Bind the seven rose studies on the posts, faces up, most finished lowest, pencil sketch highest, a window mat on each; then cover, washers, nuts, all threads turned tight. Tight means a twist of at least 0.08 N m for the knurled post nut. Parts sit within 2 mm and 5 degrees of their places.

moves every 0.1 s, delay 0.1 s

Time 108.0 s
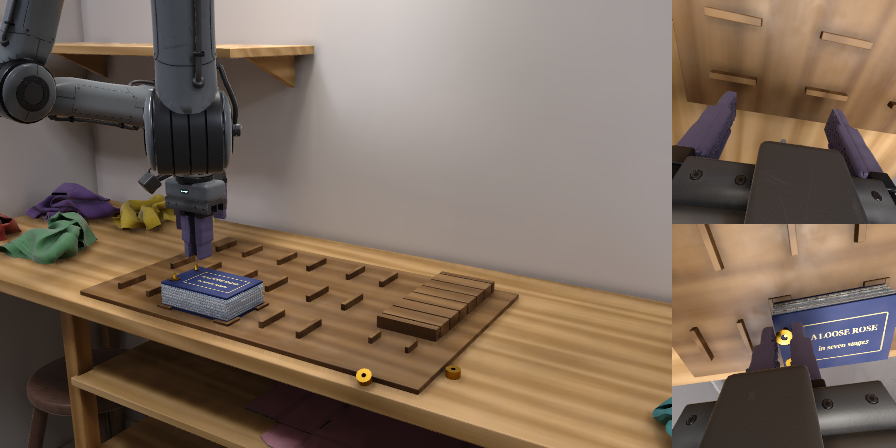C516 R443599533500600500585500448017e460532445 L435598584500600500447500415094e376527525

R497504495
R498505497
R499505499
R500504500
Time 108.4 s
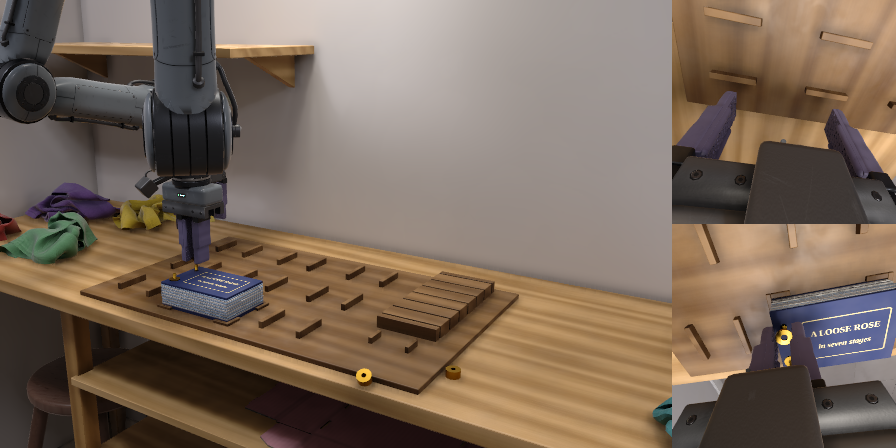C516 R442601532500600500585500448017e460532444 L435598584500600500447500415094e376527525

R500504500
R500505500
R500505500
R500503500
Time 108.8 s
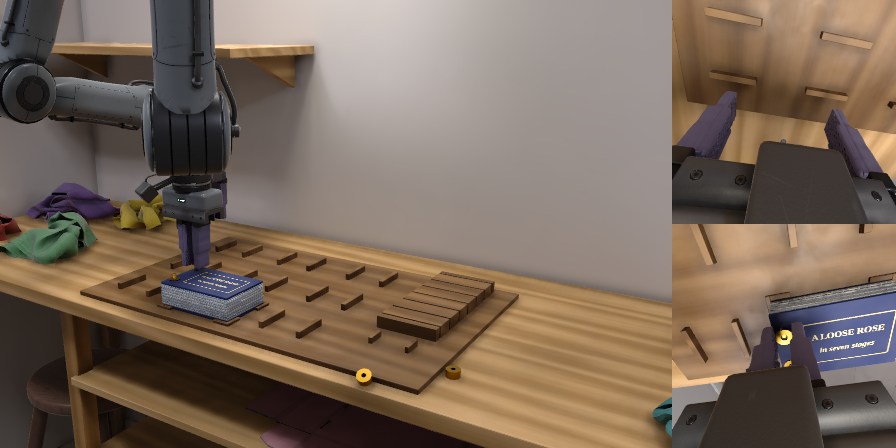C516 R442603532500600500585500448017e460532445 L435598584500600500447500415094e376527525

hold
hold
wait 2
R500502500501500499510
R500503499501500499508
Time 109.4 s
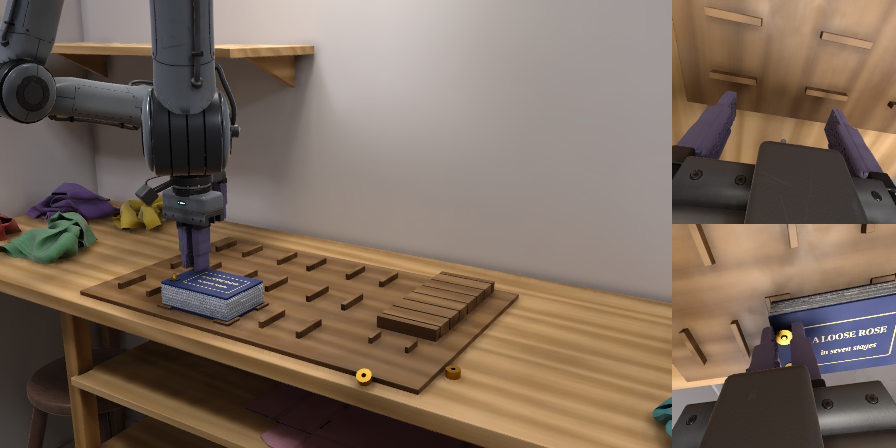C516 R441603532500600500585500448017e460532445 L435598584500600500447500415094e376527525

R502494498500499500500
R506485496500497500515
R519484487500492500500
R532489477500486500500
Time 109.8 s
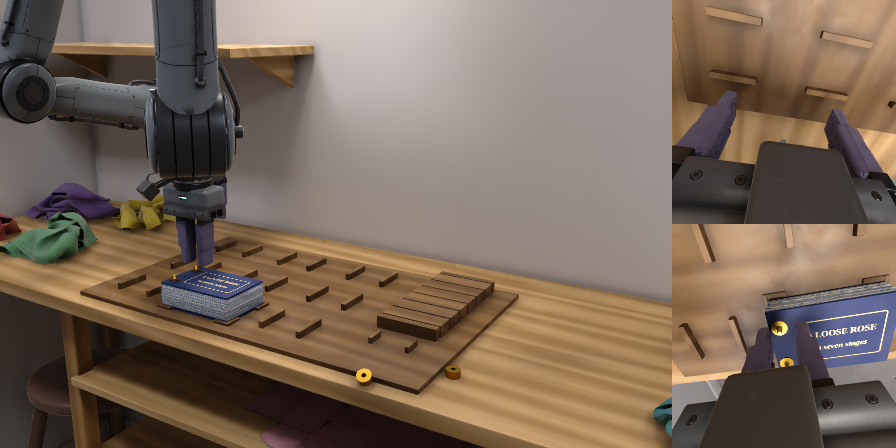C516 R447598528500600501590500456032e462532440 L435598584500600500447500415094e376527525

R539495471499483500500 L501500499
R541499470499482500500
R541500470500481500500
R541500470500481499500
